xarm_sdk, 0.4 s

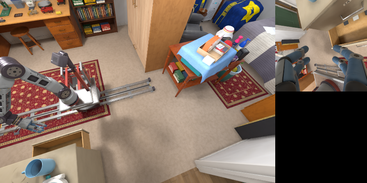R 631 -164 915, 39 58 -72, -21 -71 -68, 66, tips 18 -41 146, 18 41 147, -18 41 146, -18 -41 146. Base. Camera 1063 492 1905, -46 18 -87, 32 95 2
arm.set_servo_cartesian([631.4, -163.5, 915.1, -136.9, -8.6, -24.7])
arm.set_gripper_position(444)
arm.move_thumb(18.0, -41.2, 146.3)
arm.move_index(18.4, 40.6, 146.6)
arm.move_middle(-18.4, 40.5, 146.3)
arm.move_ring(-18.4, -41.1, 146.2)
base.move(0.0, 0.0, 0.0)

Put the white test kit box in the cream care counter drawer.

arm.set_servo_cartesian([654.9, -147.6, 1008.7, -153.2, -11.7, -13.5])
arm.set_gripper_position(445)
arm.move_thumb(18.0, -41.3, 146.3)
arm.move_middle(-18.4, 40.8, 146.3)
arm.move_ring(-18.4, -41.4, 146.2)
